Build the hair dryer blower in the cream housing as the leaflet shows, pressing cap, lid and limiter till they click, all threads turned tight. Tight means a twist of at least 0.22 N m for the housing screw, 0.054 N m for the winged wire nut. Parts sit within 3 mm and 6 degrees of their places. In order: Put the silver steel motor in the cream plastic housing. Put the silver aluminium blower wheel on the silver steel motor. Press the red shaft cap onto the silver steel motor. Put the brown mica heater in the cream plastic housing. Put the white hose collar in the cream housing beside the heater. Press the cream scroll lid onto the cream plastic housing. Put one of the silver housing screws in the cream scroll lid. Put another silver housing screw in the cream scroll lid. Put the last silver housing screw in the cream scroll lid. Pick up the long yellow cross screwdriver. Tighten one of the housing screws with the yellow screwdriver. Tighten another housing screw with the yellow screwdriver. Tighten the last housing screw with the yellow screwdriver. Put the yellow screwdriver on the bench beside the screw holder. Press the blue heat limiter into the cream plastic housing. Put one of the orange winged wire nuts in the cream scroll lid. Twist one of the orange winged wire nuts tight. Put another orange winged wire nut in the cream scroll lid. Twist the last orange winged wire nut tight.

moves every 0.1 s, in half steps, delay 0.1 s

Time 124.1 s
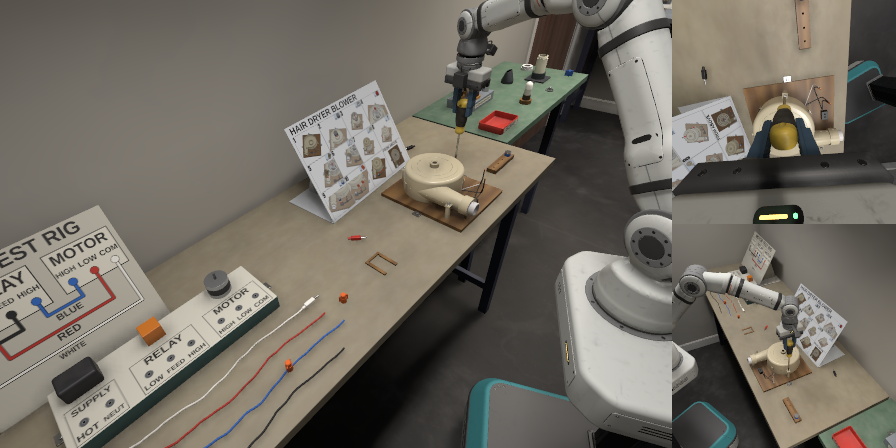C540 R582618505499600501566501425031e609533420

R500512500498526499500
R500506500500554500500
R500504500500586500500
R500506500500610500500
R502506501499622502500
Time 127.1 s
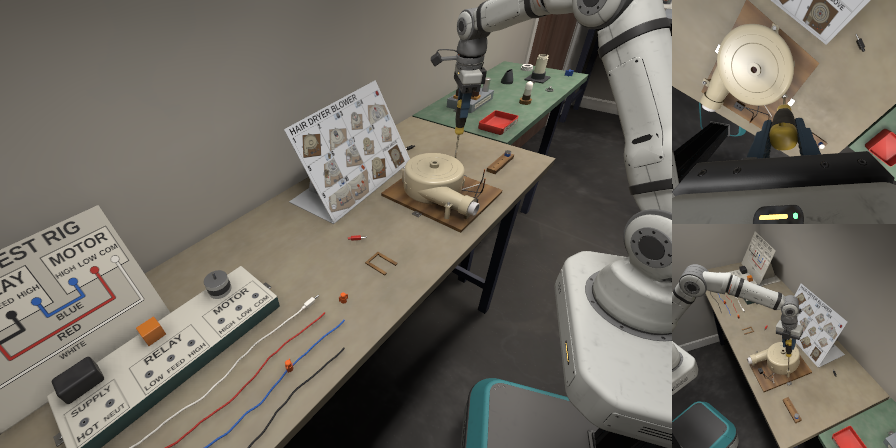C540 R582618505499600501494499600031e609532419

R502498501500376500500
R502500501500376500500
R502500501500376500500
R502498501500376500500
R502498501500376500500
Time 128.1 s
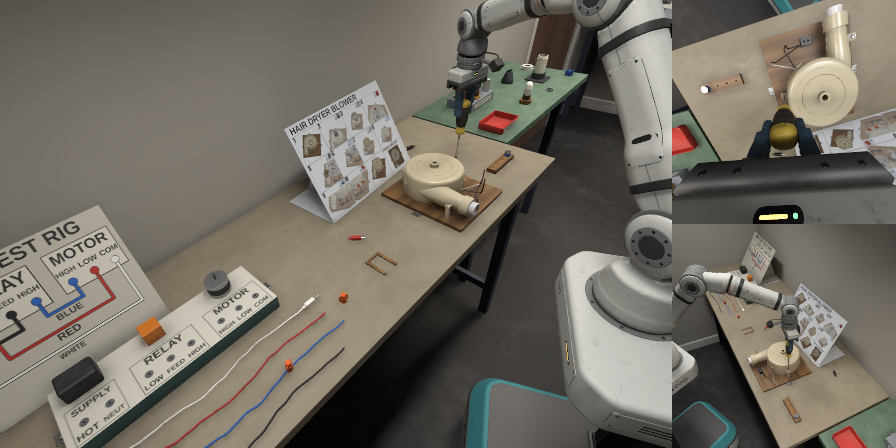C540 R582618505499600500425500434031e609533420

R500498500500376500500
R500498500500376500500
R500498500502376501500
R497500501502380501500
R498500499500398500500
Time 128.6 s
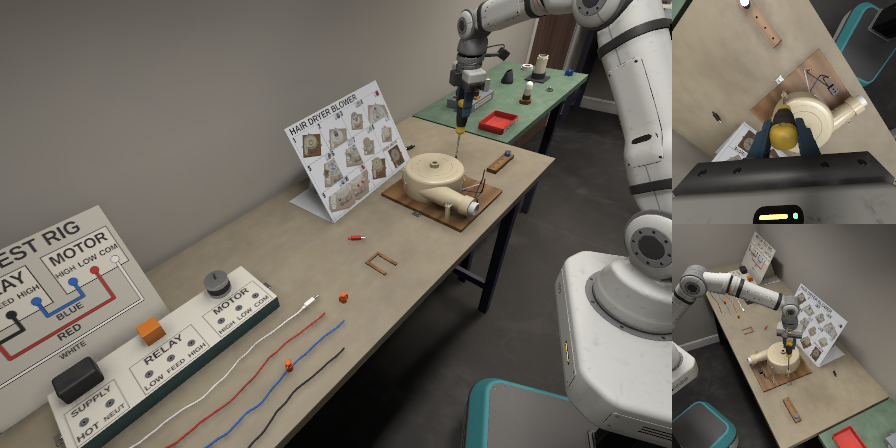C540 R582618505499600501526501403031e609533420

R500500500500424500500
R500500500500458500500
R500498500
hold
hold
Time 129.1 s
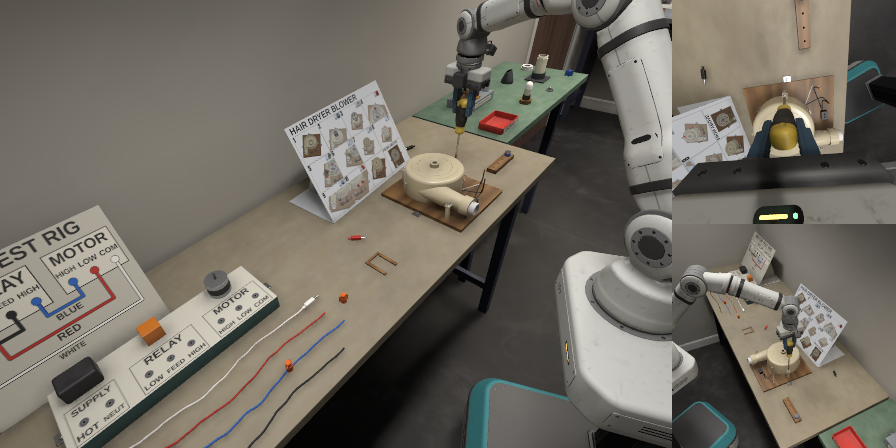C540 R582618505499600501566501425031e609533420

R500506500
R501514498500504500500
R501512498500526500500
R500504500500554500500
R500504500500586500500
R502504501500610500500
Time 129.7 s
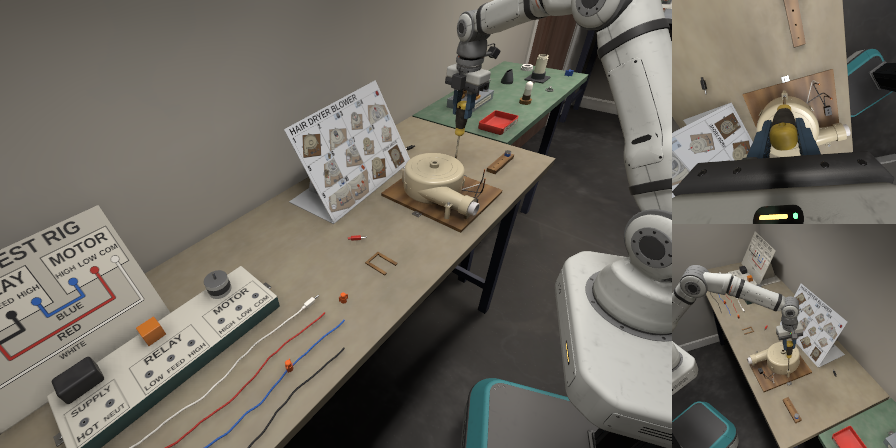C540 R582620505499600501551501414031e609533420

R503504499500622500500
R502506501499626502500
R500504500497626501500
R501504498498626499500
R499504497500626500500
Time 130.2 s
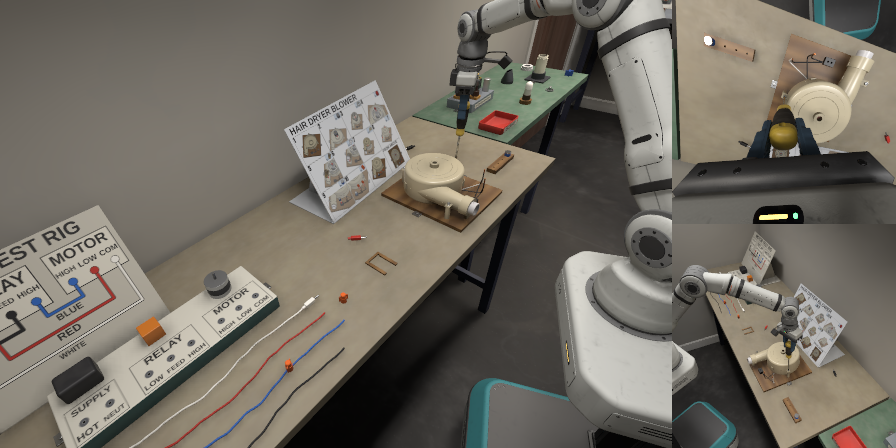C540 R582620505499600501451500413031e609533420

R499504497499626502500
R501504498499626502500
R498504499499626502500
R498504499499626502500
R498504499499626502500
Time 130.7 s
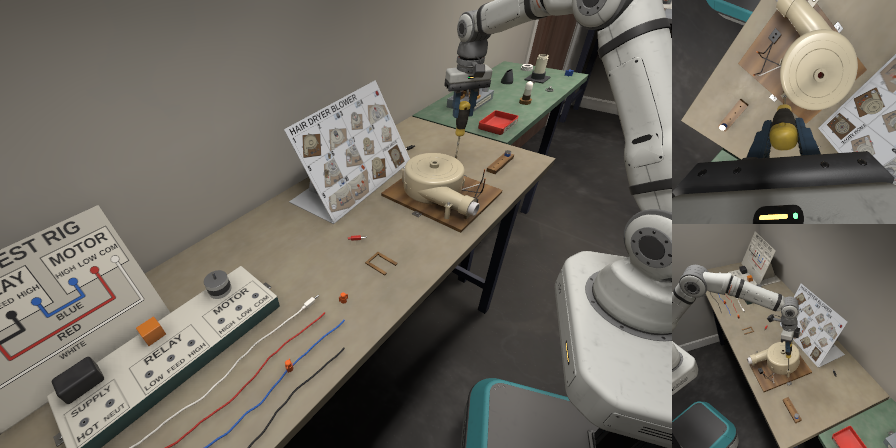C540 R582620505500600501400500506031e609533420

R498504499499626502500
R498504499499626502500
R498504499499626502500
R497504501499626502500
R497504501499626502500
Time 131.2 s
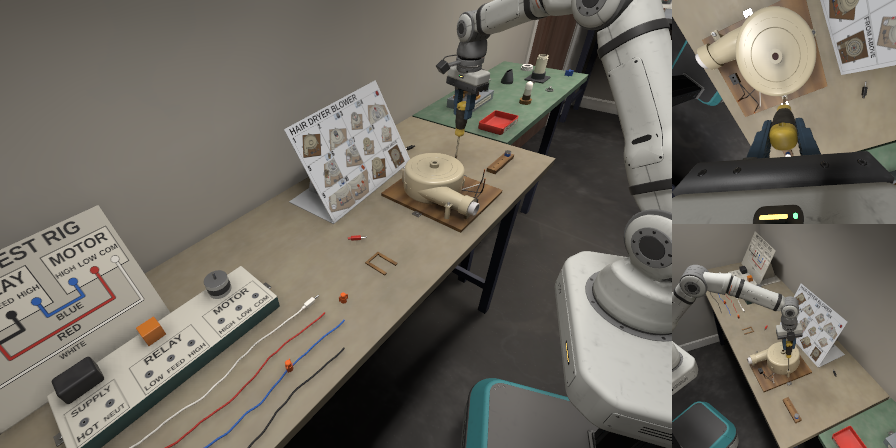C540 R582620505500600501462499593031e609533420

R497506501500624500500
R497504501502624501500
R497504501502618501500
R499498502500578500500
R499490502500522500500
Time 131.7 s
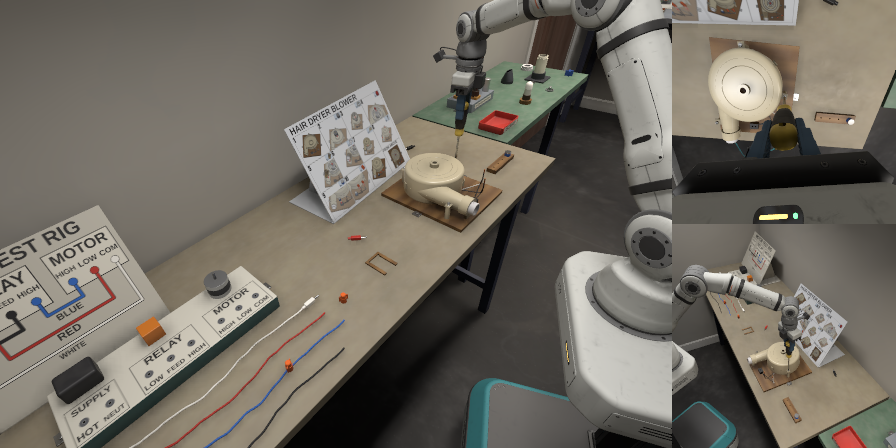C540 R582620505500600500565500576031e608533420

R500490500502456501500
R501492498502406501500
R501498498500382500500
R500500500500376500500
R501500498500376500500
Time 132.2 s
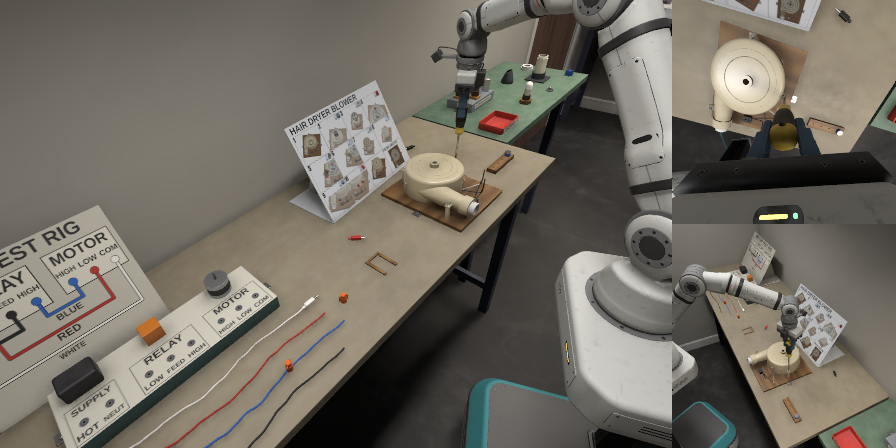C540 R582618505500600501528499596031e609532419

R503498499500376500500
R503498499500376500500
R502498501500376500500
R502498501500376500500
R502498501500376500500
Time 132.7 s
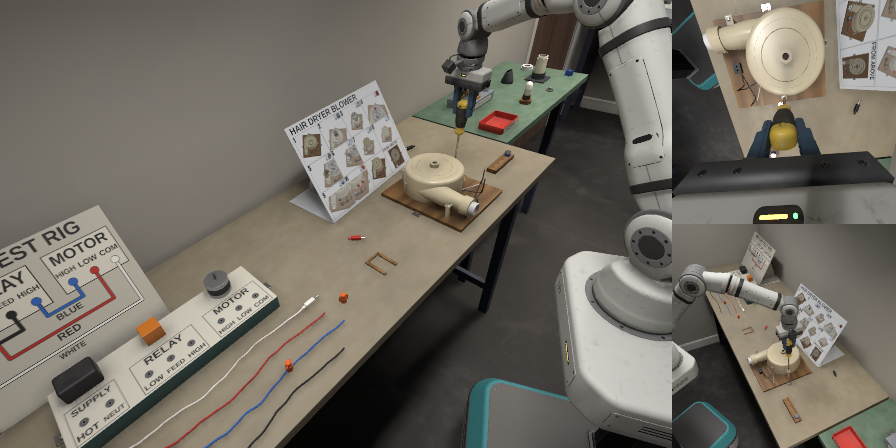C540 R582618505499600501426499567031e609532419

R502500501500376500500
R500500500501376498500
R499500502501376498500
R499500502500376500500
R501500503500376500500
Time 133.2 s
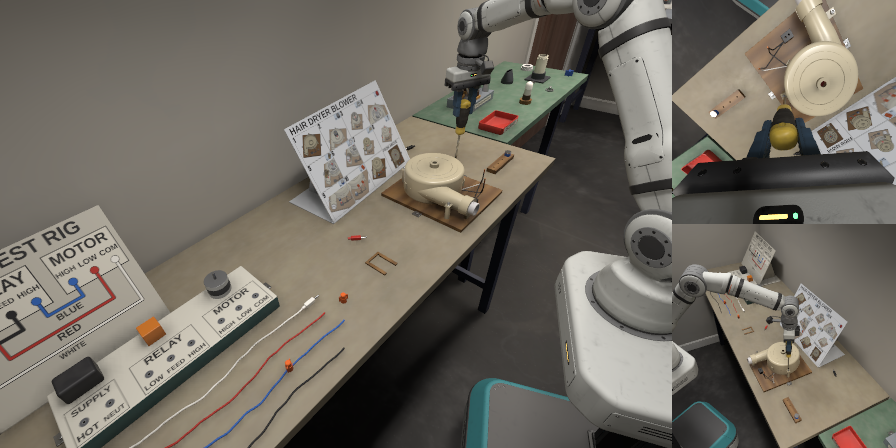C540 R582618505499600501407500463031e609532420

R502500501500376500500
R500498500500376500500
R498498499500376500500
R498500499502376501500
R498500499502380501500
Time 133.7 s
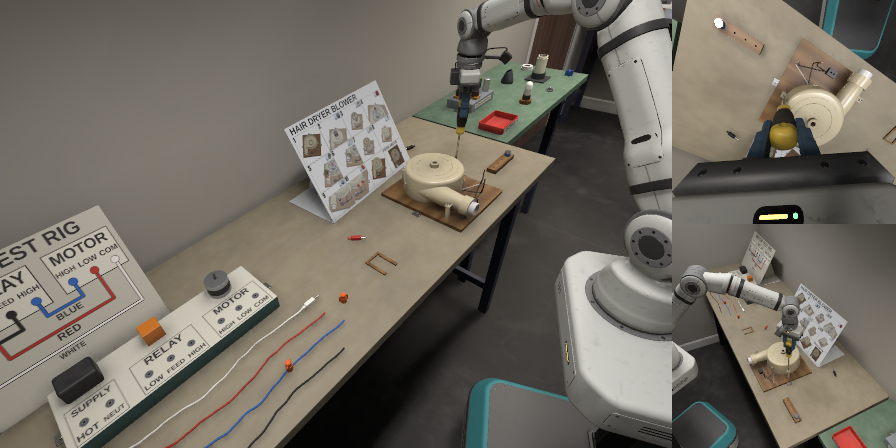C540 R582618505499600500493500400031e609533420

R500498500500400500500
R499498502500424500500
R500500500500458500500
hold
hold
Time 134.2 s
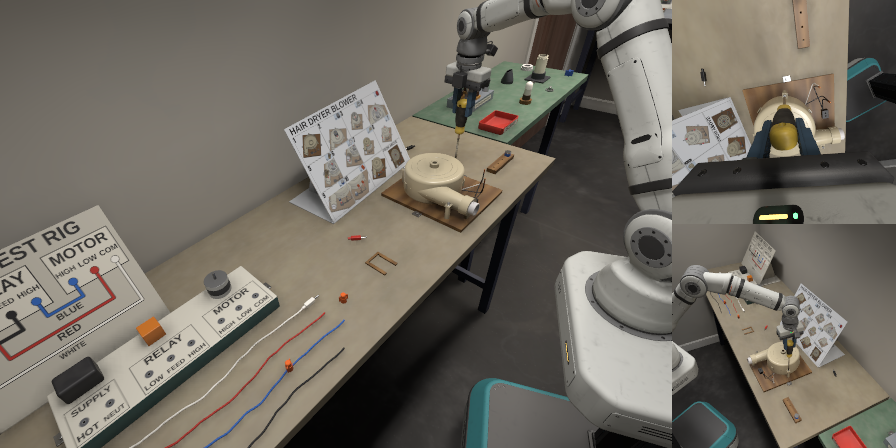C540 R582618505499600500566501424031e609533420

R500498500500500500500
R500500500
R500506500
R500514500500504500500
R500512500500524500500
R500504500500552500500
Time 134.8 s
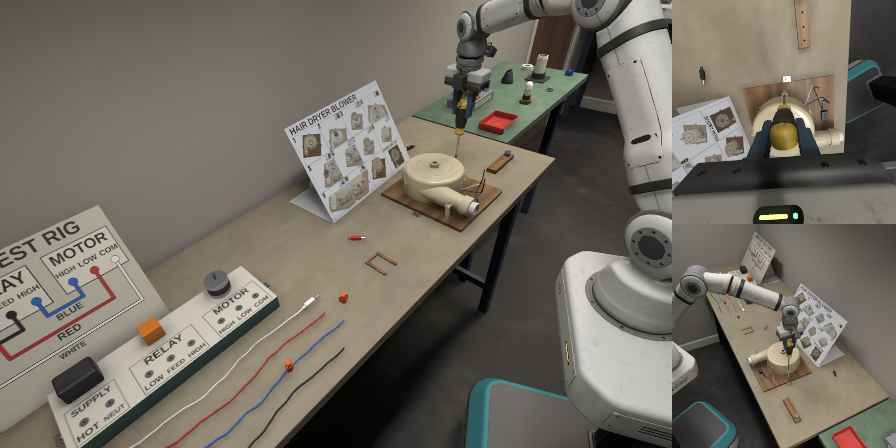C540 R582620505499600501565501424031e609533420

R500504500500586500500
R500504500500612500500
R500504500500624500500
R502504501499626502500
R502504501499624502500
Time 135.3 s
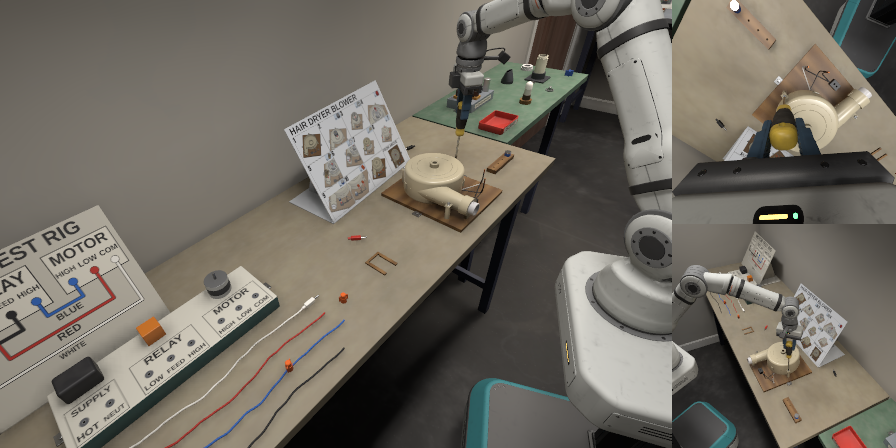C540 R582620505500600501493501400031e609533420

R501504498500624500500
R499504497500626500500
R501504498500626500500
R500504500499626502500
R500504500499626502500
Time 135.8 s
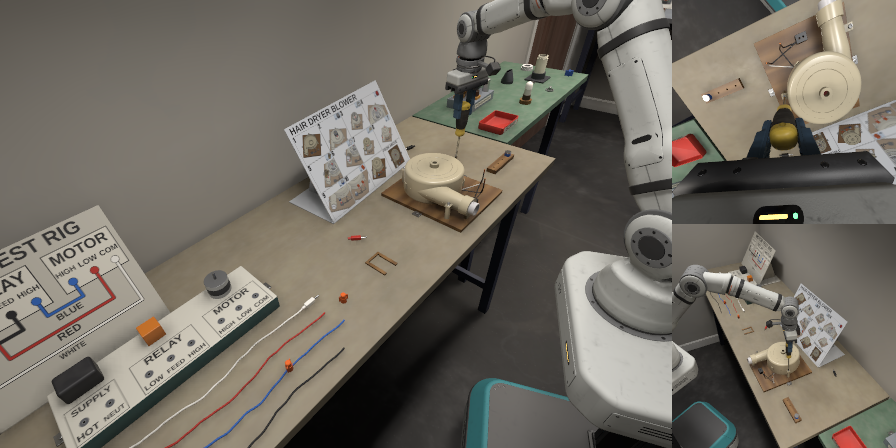C540 R582620505500600501407500462031e609533420

R498504499499626502500
R499504497499626502500
R498504499499626502500
R498504499499626502500
R498504499499626502500
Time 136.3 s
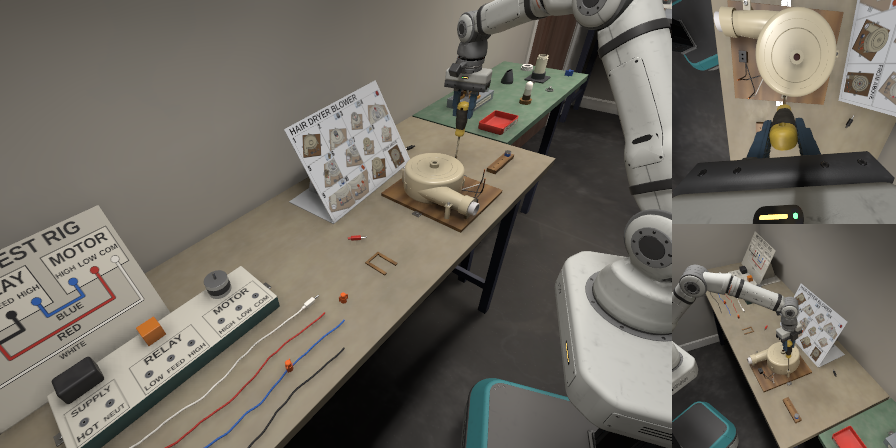C540 R582620505500600501426499567031e609533420

R496504499499626502500
R496504501499626502500
R497504501499626502500
R497504501499626502500
R497504501499616502500
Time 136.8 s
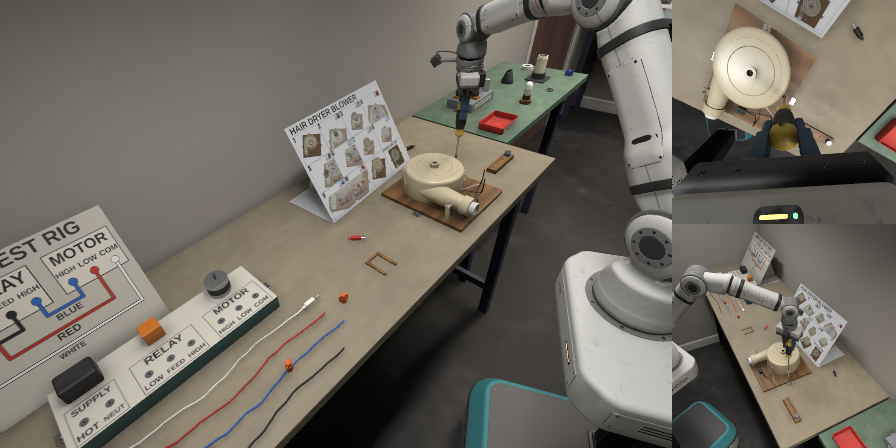C540 R582620505500600500528500596031e609533420

R497496501500576500500
R498490499500522500500
R498490499502456501500
R501494498501406503500
R503498499500382500500
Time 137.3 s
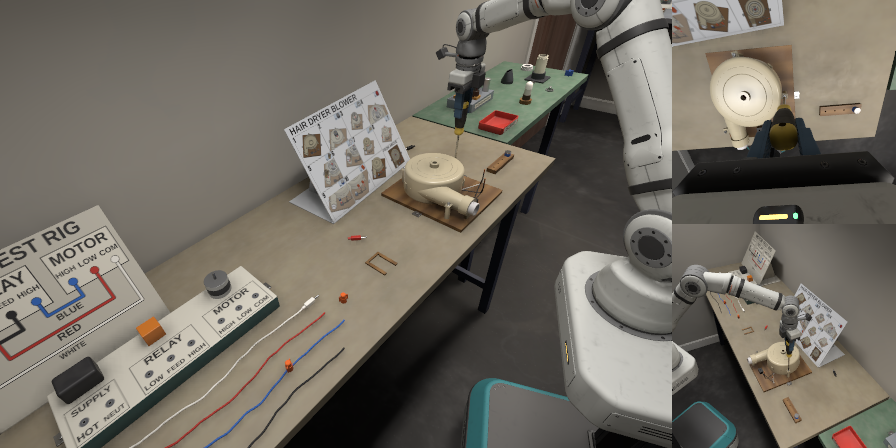C540 R581619505499600501565500576031e609533420

R503498499500378500500
R503498499500376500500
R502498501500376500500
R502500501500376500500
R500500500500376500500
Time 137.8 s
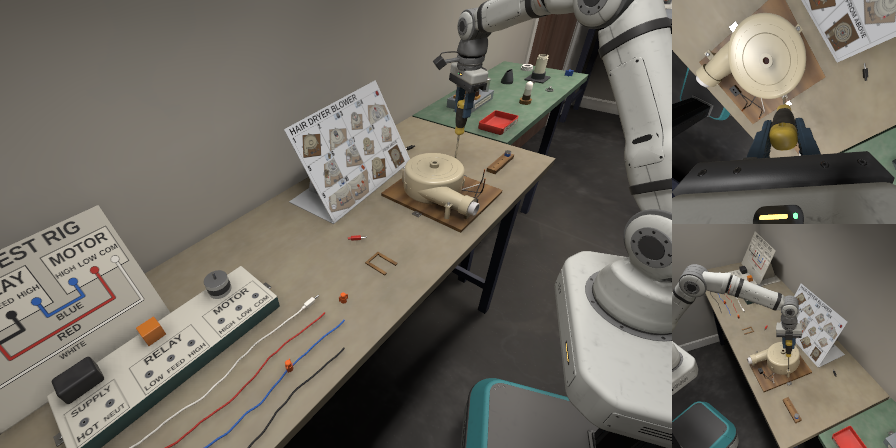C540 R582618505499600501462499593031e609532419

R502500501500376500500
R502498501500376500500
R501500503500376500500
R499500502500376500500
R500500500502376501500
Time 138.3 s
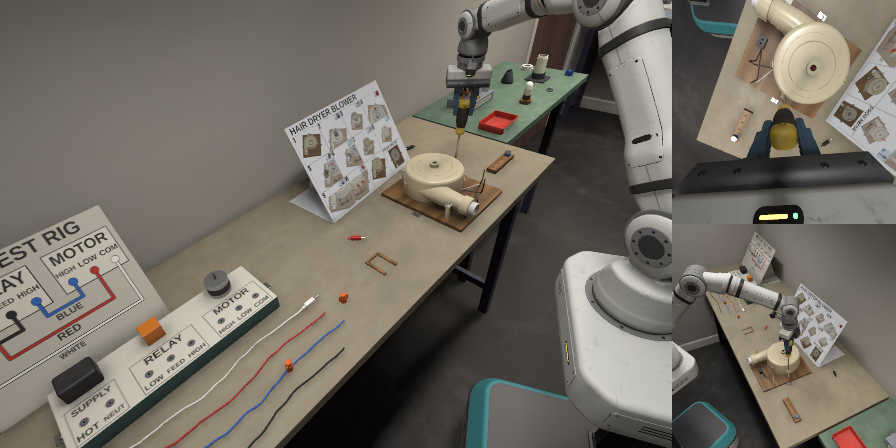C540 R582618505499600500400499507031e609533420

R500498500502376501500
R500498500501376498500
R499500502501374498500
R499500502500374500500
R500498500500376500500
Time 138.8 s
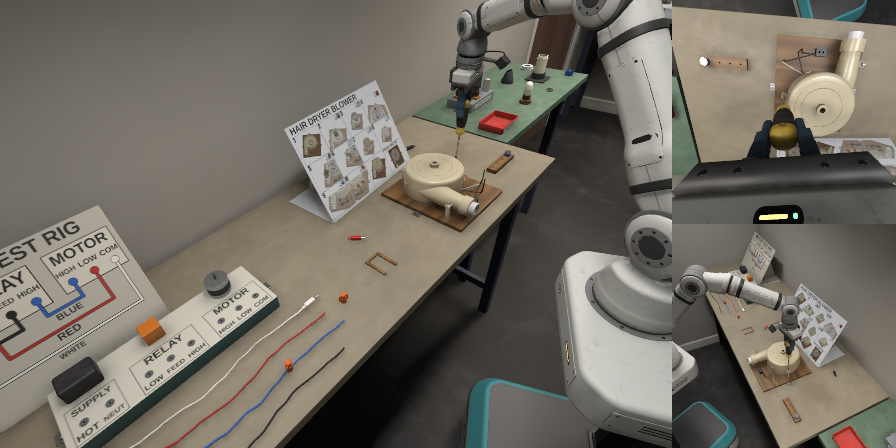C540 R582619505500600501451500413031e609533420

R500498500500376500500
R498500499502380501500
R498500499502400501500
R500498500500426500500
R500498500500458500500
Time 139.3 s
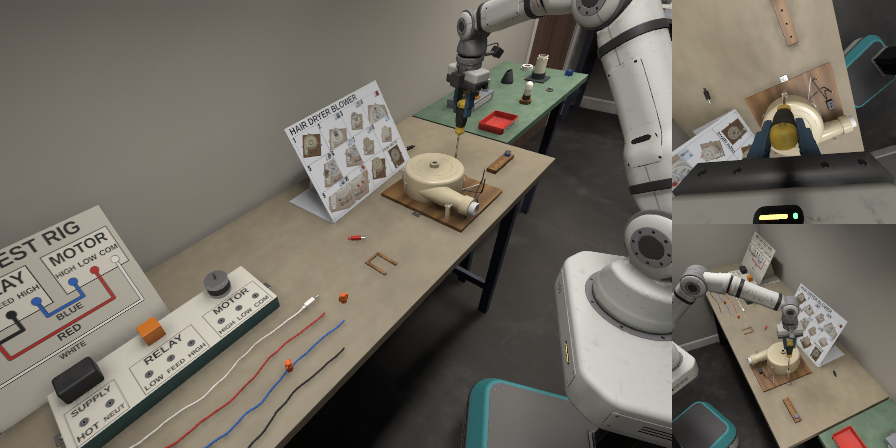C540 R582619505499600501551501414031e609533420

hold
hold
hold
R500500500
R501502498
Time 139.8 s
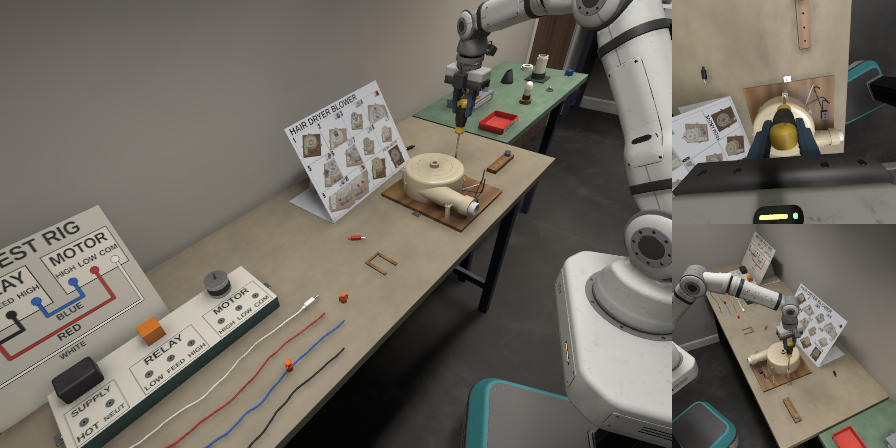C540 R582618505499600501566501425031e609533420

R501508498
R500512500500504500500
R500510500500524500500
R500504500500552500500
R500504500500584500500
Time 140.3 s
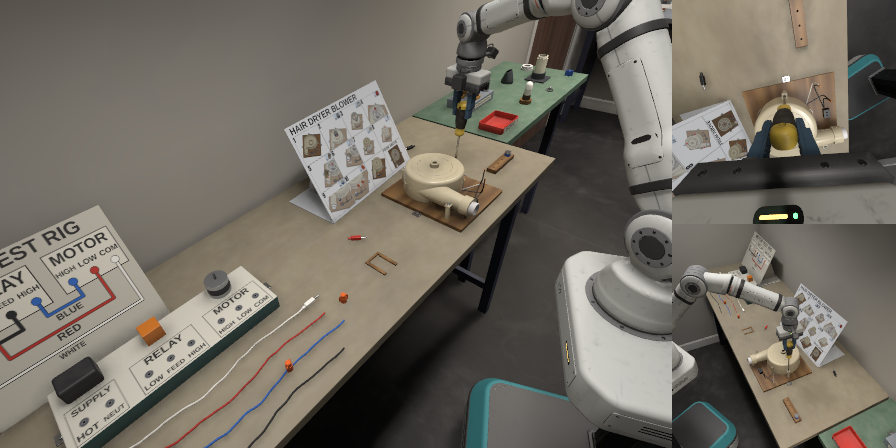C540 R582620505499600501557501418031e609533420

R500504500499610502500
R500504500499622502500
R500504500499626502500
R500504500497626501500
R500504500497618501500
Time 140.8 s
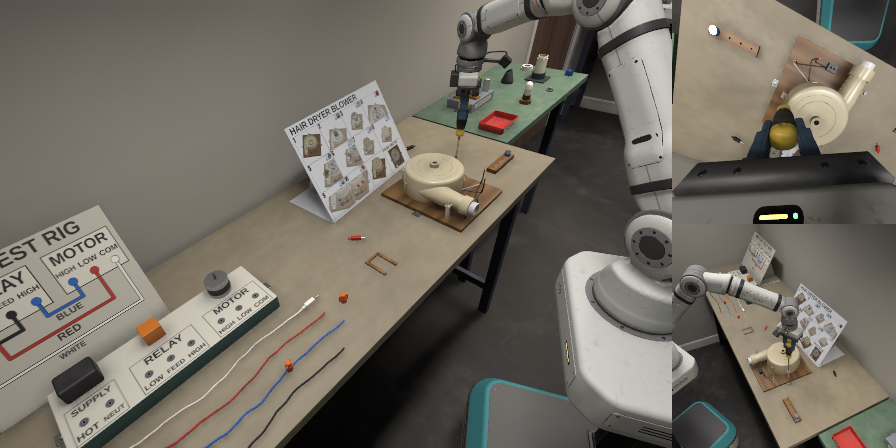C540 R582620505499600501462501408031e609533420

R500496500499576502500
R500490500500522500500
R498490499500456500500
R498494499500406500500
R500498500500382500500
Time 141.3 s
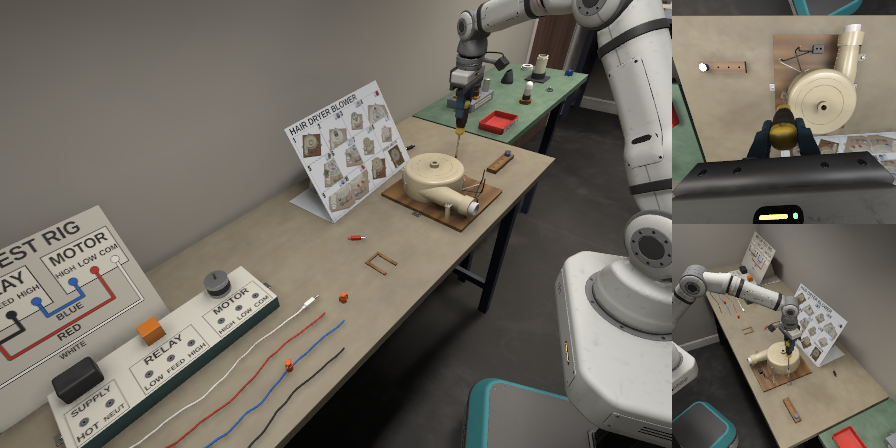C540 R582619505499600501443500418031e609533420

R500498500500378500500
R500500500500376500500
R500500500500380500500
R498500499500400500500
R498498499502428501500
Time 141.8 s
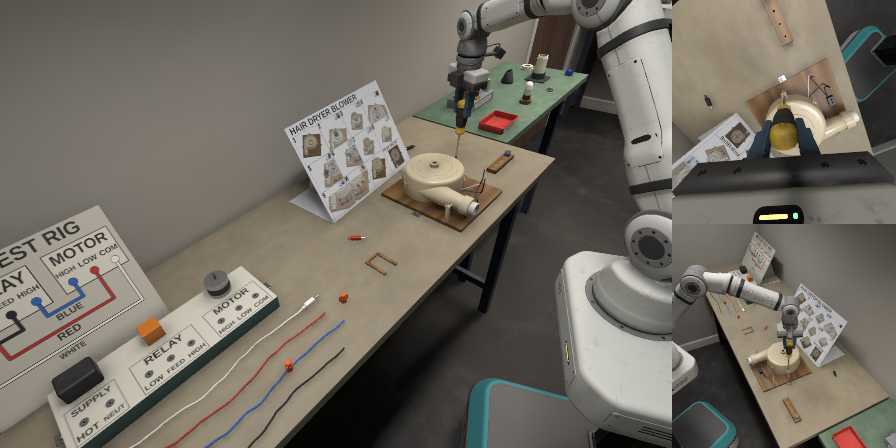C540 R582619505499600500546501411031e609533420

R500498500502460501500
hold
hold
hold
R500506500
R500514500500504500500
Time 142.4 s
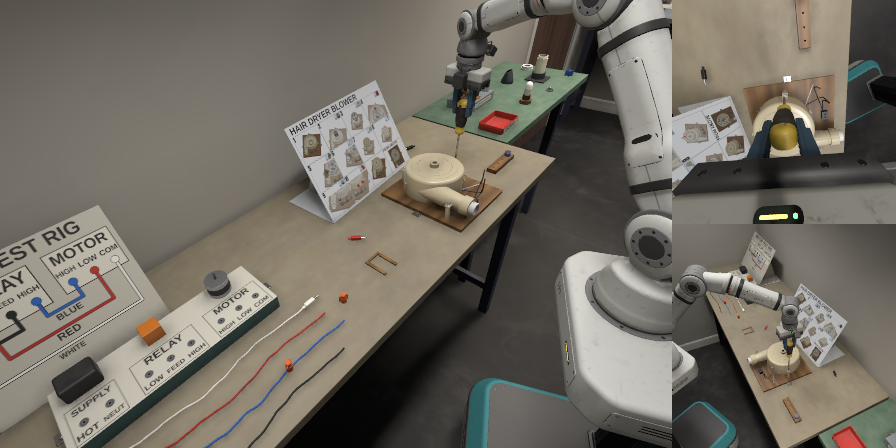C540 R582619505499600501566501425031e609533420

R500512500498522499500
R500506500500546500500
R500506500500576500500
R500506500500600500500
R500506500500612500500
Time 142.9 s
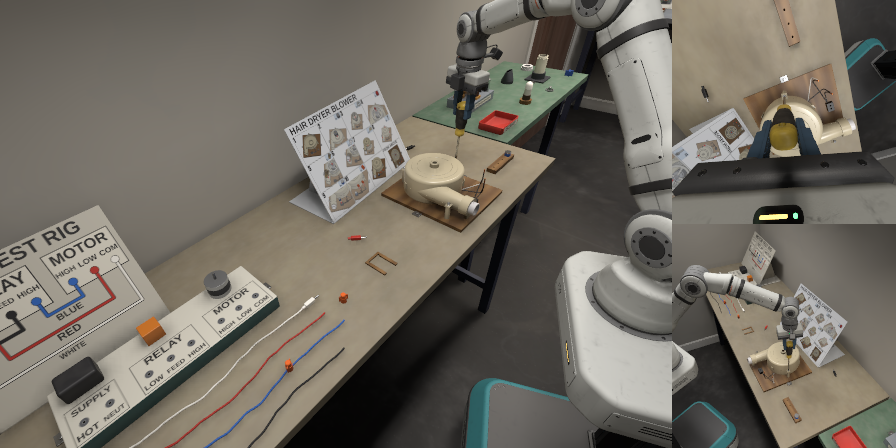C540 R582620505499600501540501408031e609533420

R500506500500614500500
R500506500499614502500
R500506500499614502500
R500506500499614502500
R500506500499608502500
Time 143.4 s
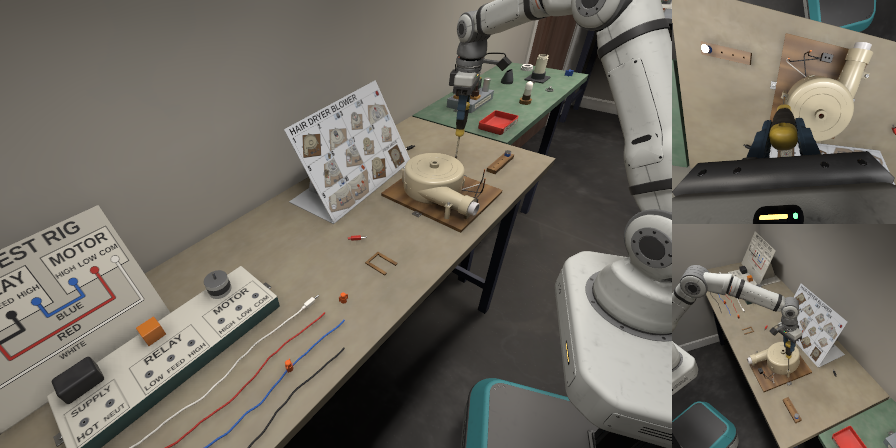C540 R582620505499600501444501417031e609533420

R500506500499584502500
R498508499499556502500
R498508499499540502500
R498508499499536502500
R498508499499538502500
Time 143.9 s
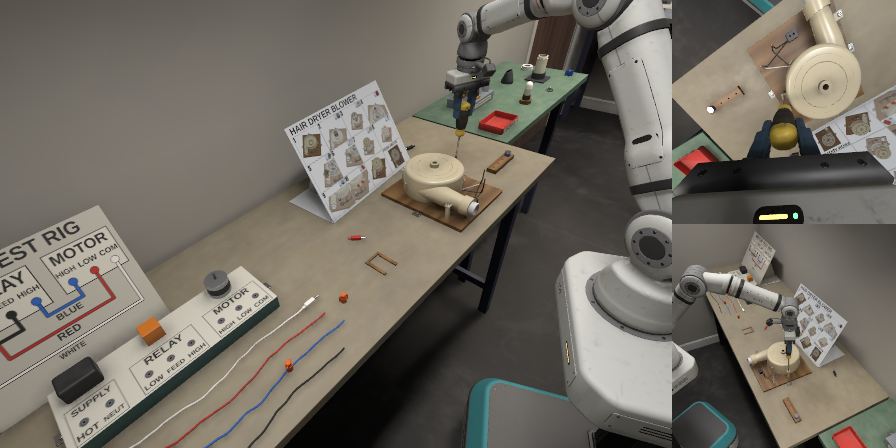C540 R582620505500600501405500470031e609533420

R498508499499538502500
R498508499499536502500
R497508501499536502500
R497508501499536502500
R498508499499536502500
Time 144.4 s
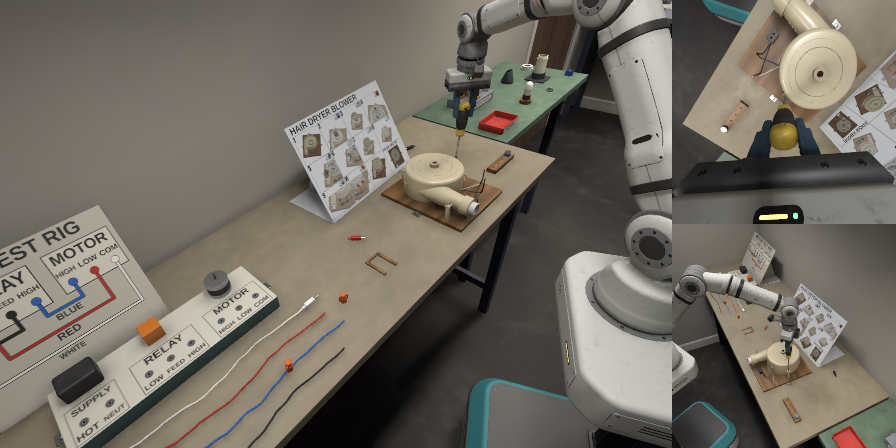C540 R582620505500600501400500502031e609533420

R498508499499538502500
R498508499499538502500
R497508501499538502500
R498508499499538502500
R498508499499538502500
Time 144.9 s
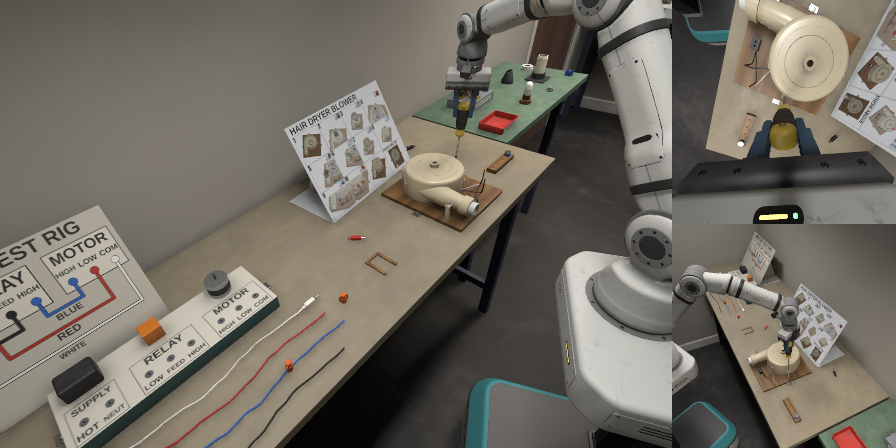C540 R582620505500600501406499533031e609533420

R498508499499538502500
R498508499499540502500
R500508500499540502500
R500506500500540500500
R499500502500490500500
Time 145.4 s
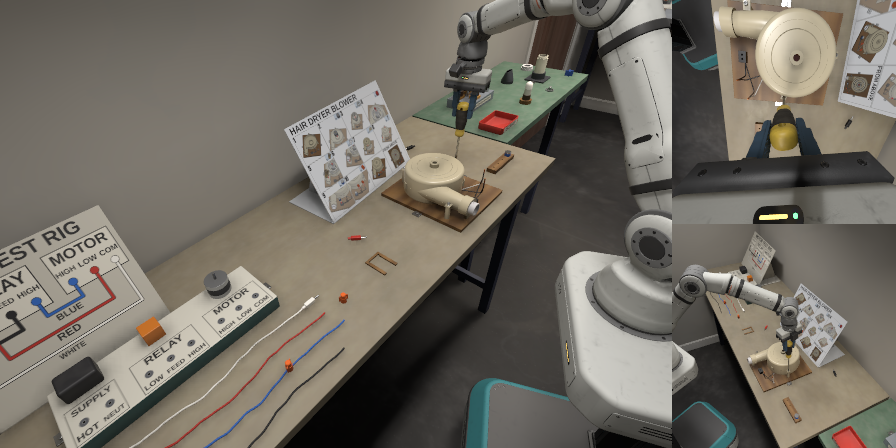C540 R582620505499600501420498560033e609533420

hold
hold
hold
hold
R500502500500516500500
R500506500500528500500
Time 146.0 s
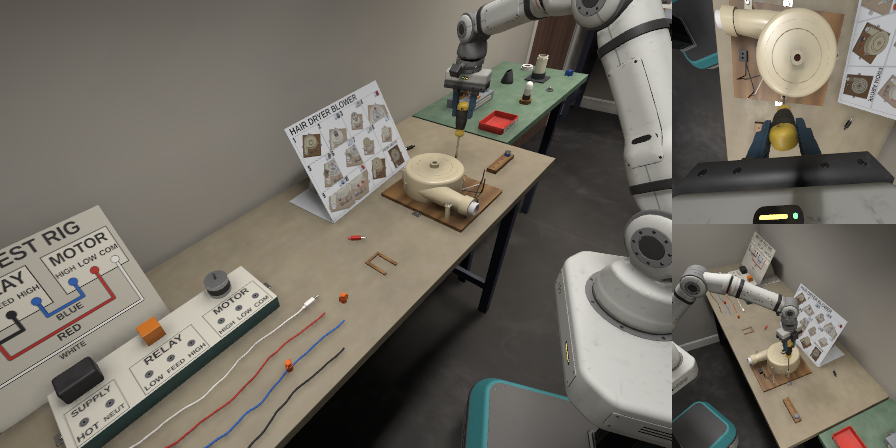C540 R582620505499600501417499556033e609533420

R500506500500522500500
R500506500500510500500
hold
hold
R500502500500490500500
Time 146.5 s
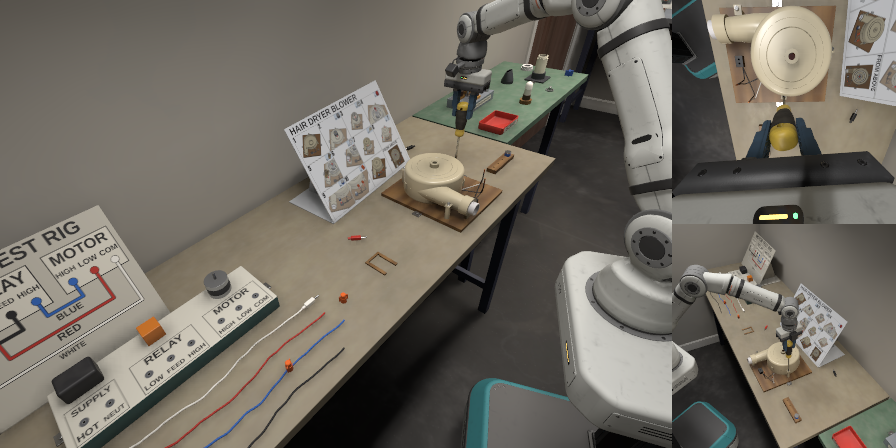C540 R582620505499600501425499566033e609533420

R500498500500478500500
R500496500500482500500
hold
hold
hold
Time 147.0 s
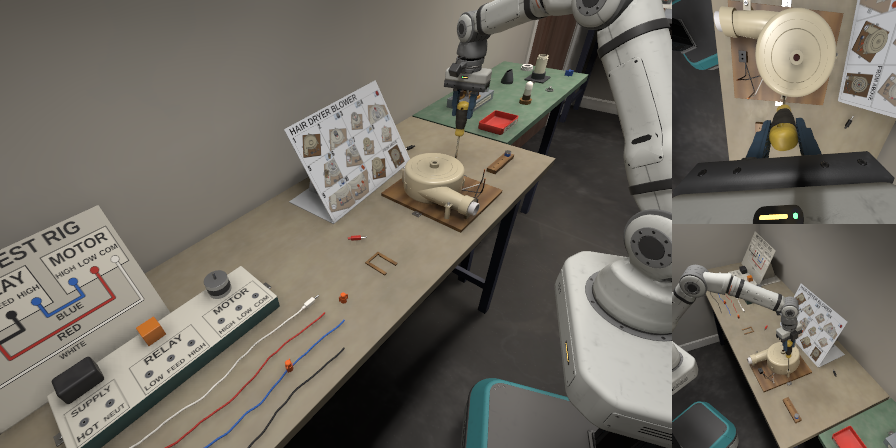C540 R582620505499600501418499557033e609533420

R500472500500498500500
R496446499500490500500
R485432499500454500500
R473438499500418500500
R461456502500398500500
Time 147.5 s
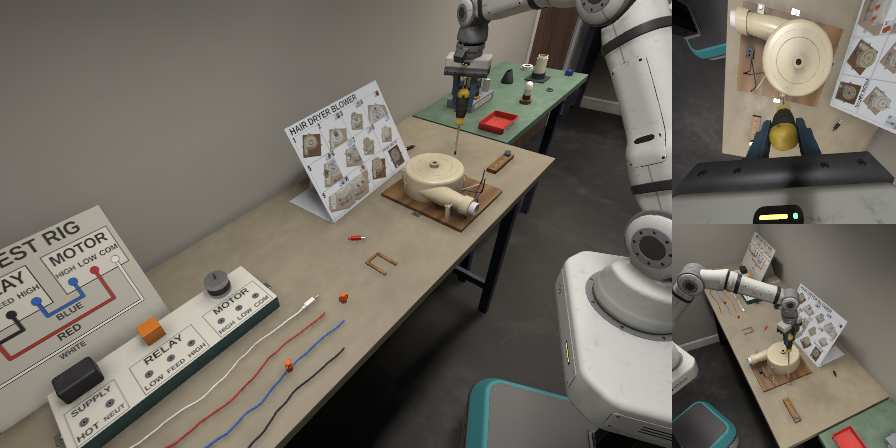C540 R580609505499600501408499538033e609531418

R456472500500394500500
R451486500500392500500
R448492499500392500500
R447496501500392500500
R447496501500392500500
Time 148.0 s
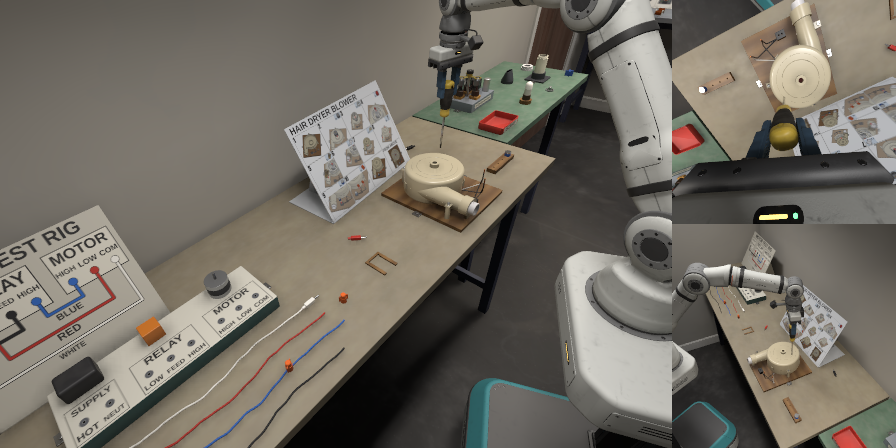C540 R568604505499600501416499446033e604533419

R449498502500392500500
R448502499500392500500
R449504500500392500500
R449508500502392501500
R451512502502392501500
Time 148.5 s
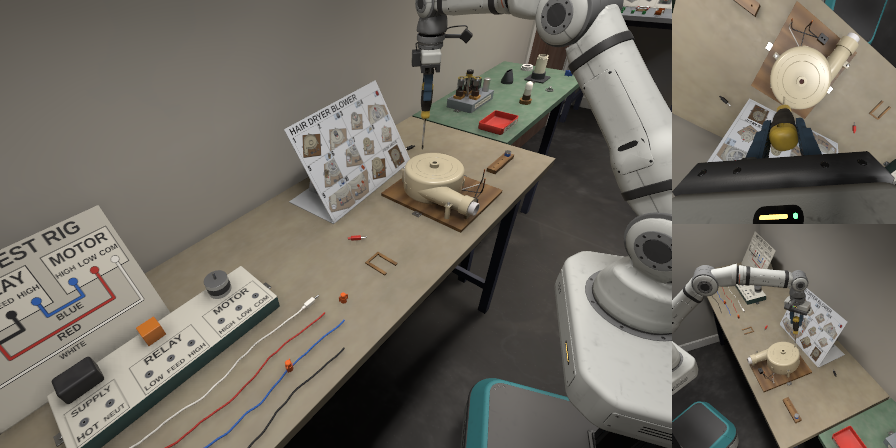C540 R554604505499600500498500400033e597539422

R451518500500392500500
R458528500500398500500
R464538500500410500500
R477544500502438501500
R487546500502466501500
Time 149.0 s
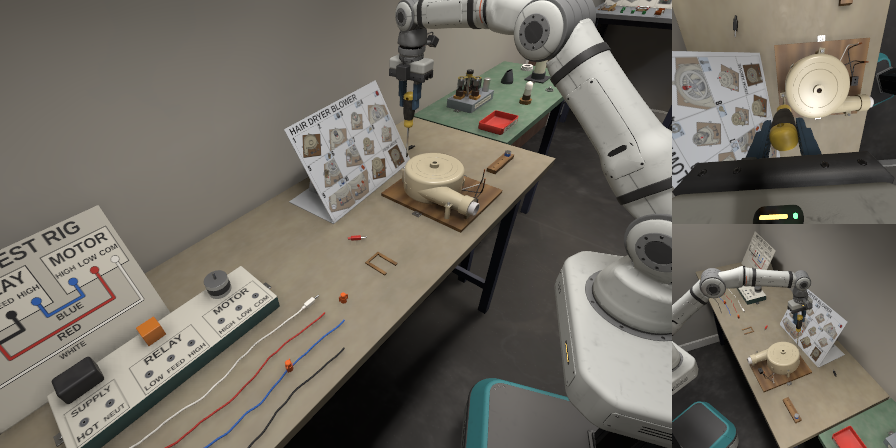C540 R543611505500600500576500435033e590545424

R496530499
hold
R500500500500500500500
hold
hold
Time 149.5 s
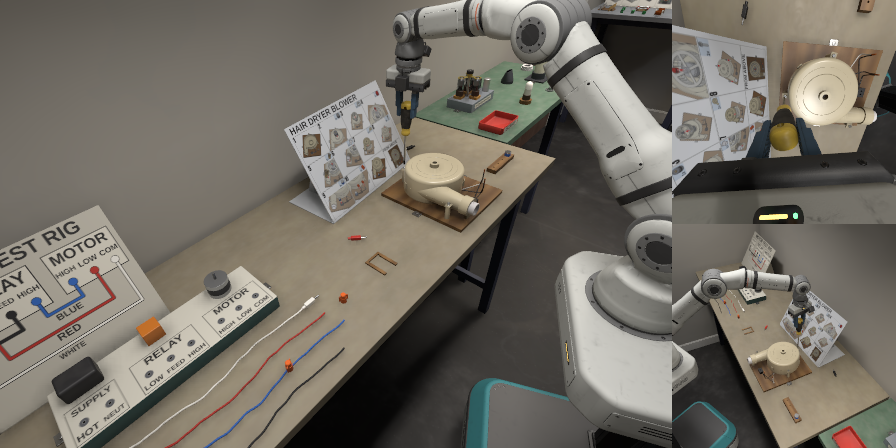C540 R542617505499600501582501442033e589546425

R501504498
R503510497
R503508497
R501504498
R500506500
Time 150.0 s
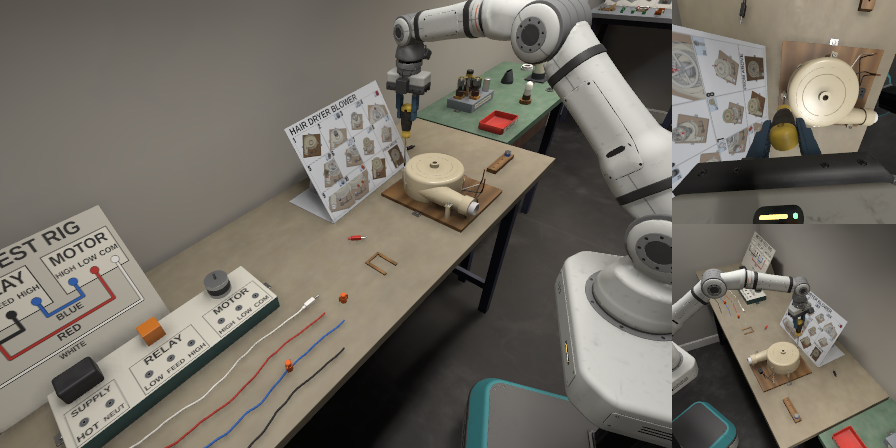C540 R542618505499600501582501442033e589546425

R500512500498502499500
R500510500498522499500
R500508500500548500500
R501508498500580500500
R500508500499604502500
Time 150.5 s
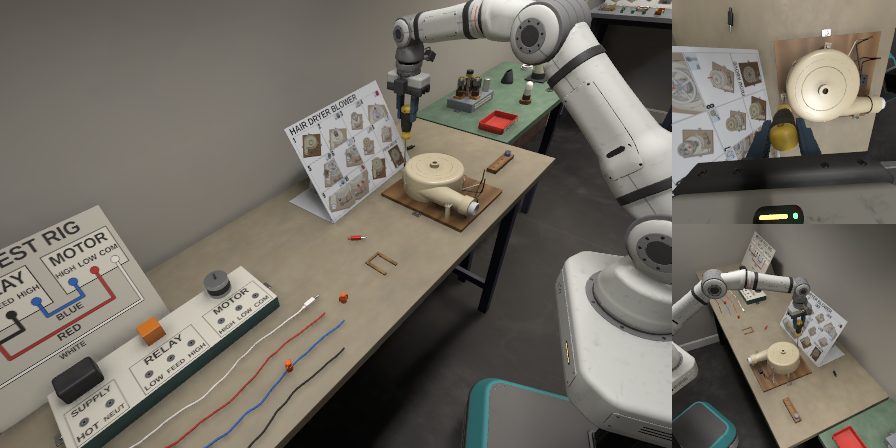C540 R542619505499600501566501425033e589546425

R500506500499614502500
R500506500500616500500
R498506499500618500500
R498506499499618502500
R500506500499618502500
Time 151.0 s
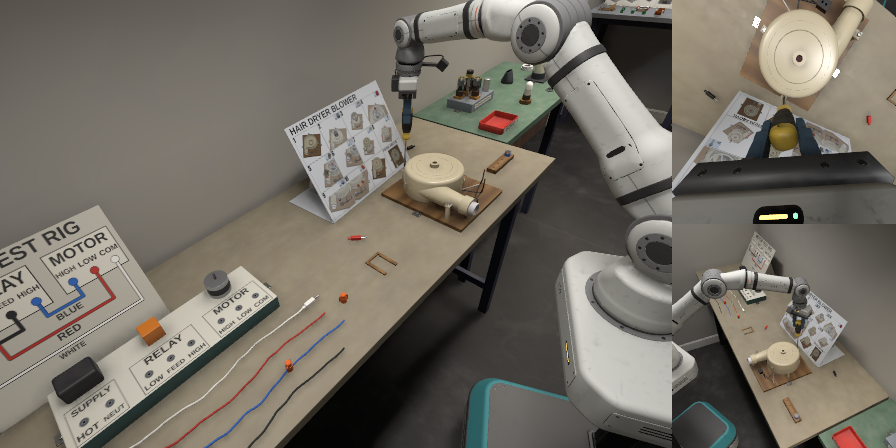C540 R542619505499600501470501404033e589546425

R498506499499616502500
R498506499499616502500
R498506499499618502500
R497506501499618502500
R497506501499618502500
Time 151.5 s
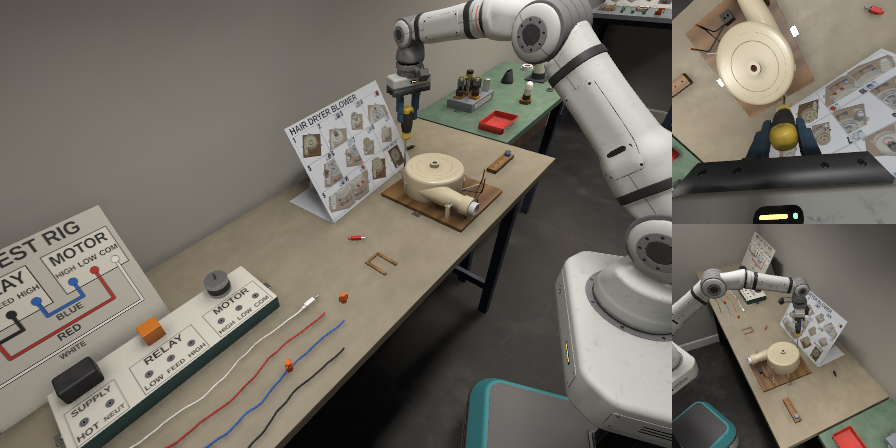C540 R542619504499600501403499478033e589546425

R497506501499618502500
R497504501499610502500
R497498501499570502500
R498490499500520500500
R500490500502460501500
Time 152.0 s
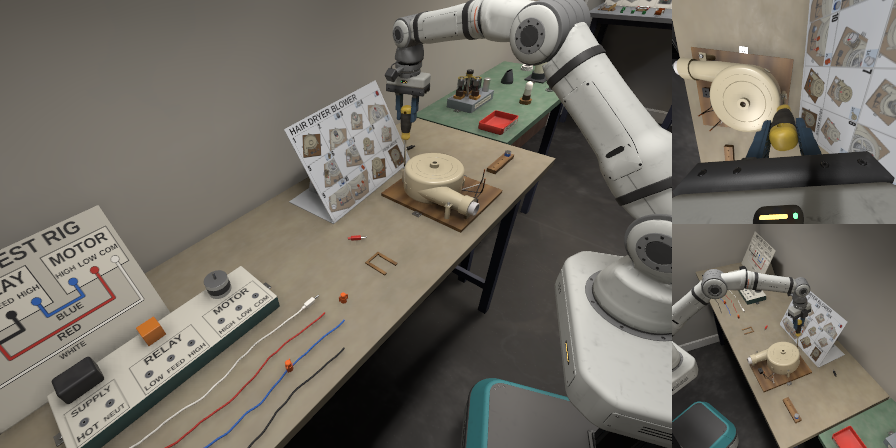C540 R542619505500600500417500557033e589546425

R500492500501412503500
R503498499499388502500
R502500501500384500500
R503500499501384498500
R500498500501384498500
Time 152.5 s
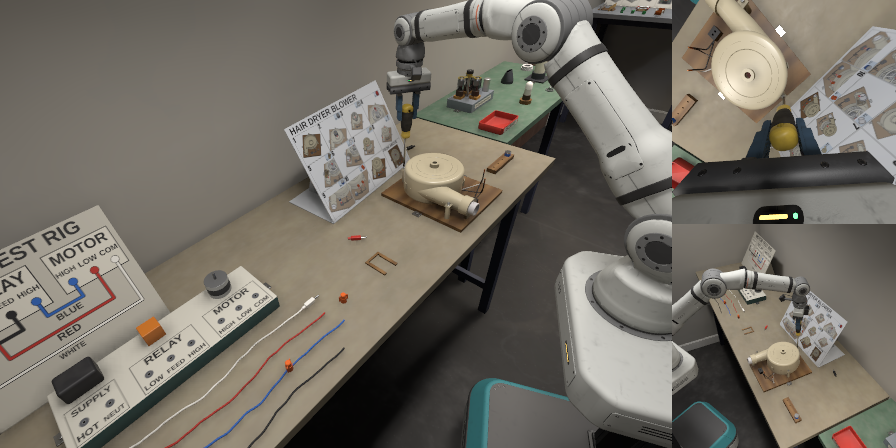C540 R542618505498600501403499477033e589546425

R500498500500384500500
R500500500500384500500
R502500501500384500500
R502498501500384500500
R500498500500386500500
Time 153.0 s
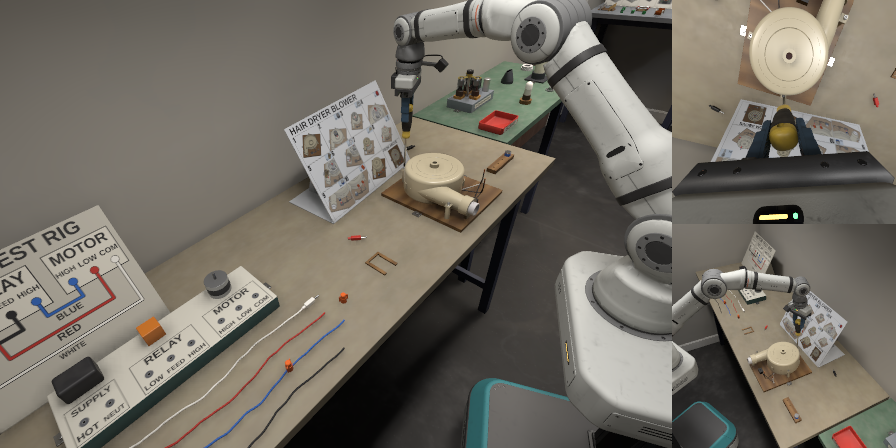C540 R542618505499600500471500404033e589546425

R500500500502384501500
R500500500502384501500
R500498500500388500500
R500498500500408500500
R500500500500432500500
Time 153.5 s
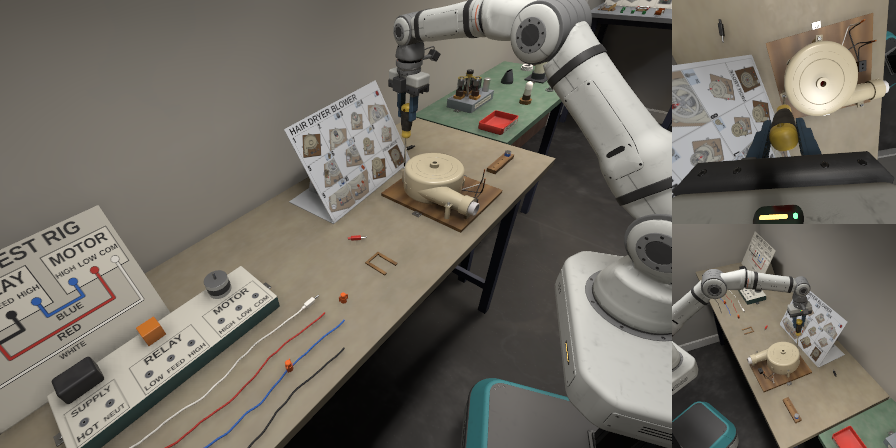C540 R542618505499600500566501425033e589546425

R500500500502462501500
hold
R500498500500498500500
hold
hold
